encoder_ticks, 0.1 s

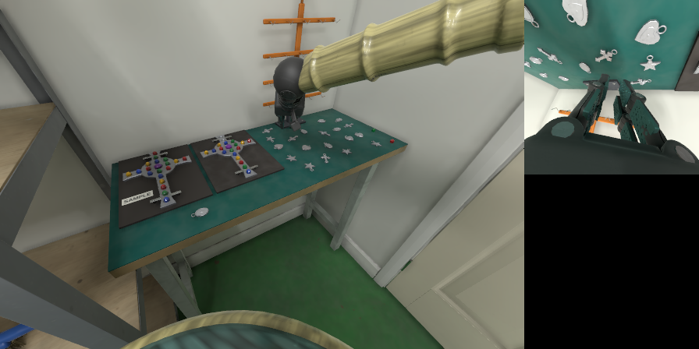R joints 134 2 66 99 87 49 -100, 715 298 78, 62 28 -73, -41 91 0, 20. Torso joints 260. Camera 123 44 369, 66 39 -64, 51 -86 0
3574,2068,2794,3180,3038,2607,913,20,260

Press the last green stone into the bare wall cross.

3562,2116,2773,3188,3017,2579,874,20,260
